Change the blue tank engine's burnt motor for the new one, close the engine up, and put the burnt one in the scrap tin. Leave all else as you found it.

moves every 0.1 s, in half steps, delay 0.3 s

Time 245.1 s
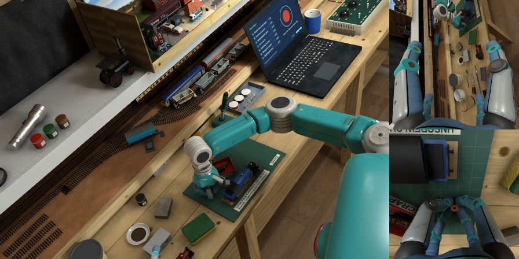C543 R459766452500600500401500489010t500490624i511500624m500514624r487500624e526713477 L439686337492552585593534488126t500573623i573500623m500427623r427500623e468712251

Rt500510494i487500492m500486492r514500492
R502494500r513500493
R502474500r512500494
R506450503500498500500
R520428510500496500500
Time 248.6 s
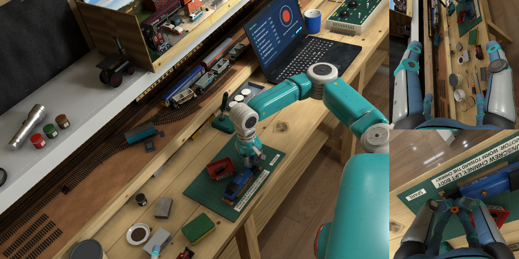C543 R497754469500600500423500563007t500492623i509500622m500512623r489500622e561706500 L439686337492552585593534488126t500573623i573500623m500427623r427500623e468712251

R500498500500616500500
R500496500500618500500
R502496500500618500500e500494500
R502498500500618500500
R502496500500616500500
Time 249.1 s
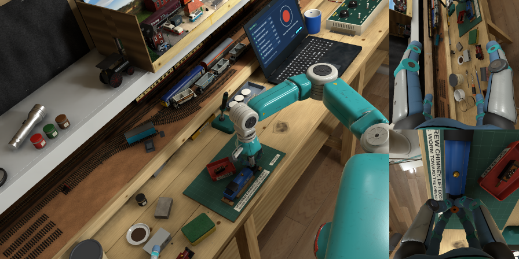C543 R497754469500600500509500600007t500492623i509500622m500512623r489500622e561706500 L439686337492552585593534488126t500573623i573500623m500427623r427500623e468712251

R502496500500616500500i489500494m499487493
R502498500500618500500
R502498500500618500500
R502496500500618500500
R502496500500616500500
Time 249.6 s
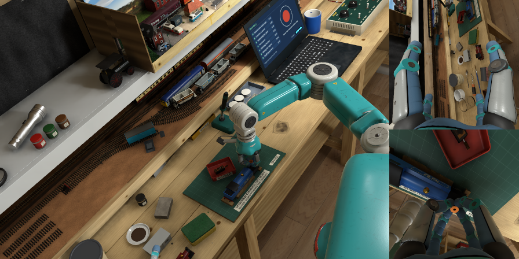C543 R497755470500600500592500538007t500492623i509500622m500512623r489500622e561706500 L439686337492552585593534488126t500573623i573500623m500427623r427500623e468712251

R502496500500616500500e500492500
R504496499500618500500
R504496499500618500500
R502498498500618500500
R502498498500616500500
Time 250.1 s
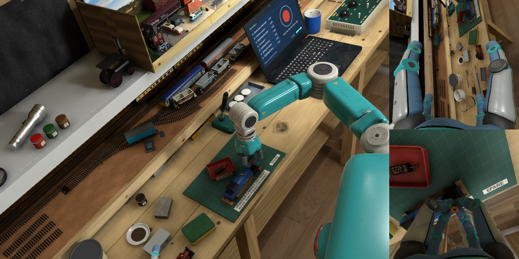C543 R497754470500600500570500428007t500492623i509500622m500512623r489500622e562705500 L439686337492552585593534488126t500573623i573500623m500427623r427500623e468712251

R502496498500616500500
R503496496500618500500
R503496496498618500500
R503498496498608500500
R500498498500568500500
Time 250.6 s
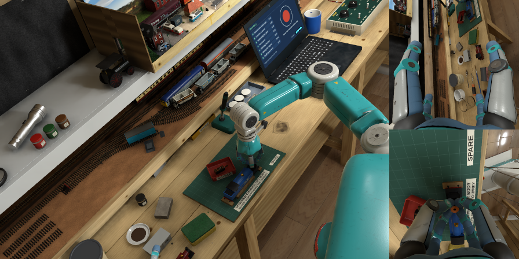C543 R497754470500600501479500402007t500492623i510500622m500512623r489500622e562705500 L439686337492552585593534488126t500573623i573500623m500427623r427500623e468712251

R500498498500526500500
hold
hold
Rt500506497i492500496m499490495r509500495
Rt500502499i497500499m500497499r503500499
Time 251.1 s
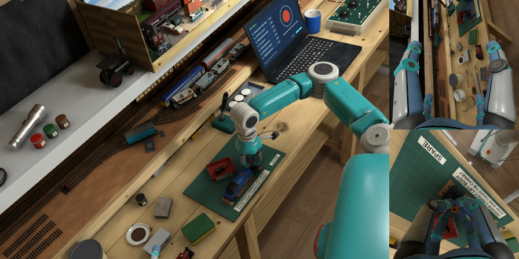C543 R497755470500600500433500426007t500491623i510500622m500512623r489500622e562705500 L439686337492552585593534488126t500573623i573500623m500427623r427500623e468712251

R502496498t500499500i501500500m500501500r499500500
R502496498500490500500t500498500i502500500m500502500r498500500
R502494498500450500500t500497500i503500500m500503500r497500500e500494500
R500492500500408500500t500496500i504500500m500504500r496500500
R500494500500386500500
R502496498500382500500m500501500r497500500
R502498500500382500500t500498500i502500500r500500499
R502498500500382500500t500498500r501500500
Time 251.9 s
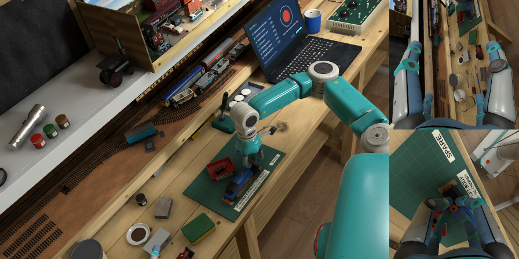C543 R497754470500600500473500404015t500487623i513500623m500515623r485500623e562705500 L439686337492552585593534488126t500573623i573500623m500427623r427500623e468712251

R502498498500382502500r501500500
R502496498500382502500i501500500m500501500r500500501
R502496500502382500500t500499500
R502498500502382500500i501500500r499500500
R500498500500382502500
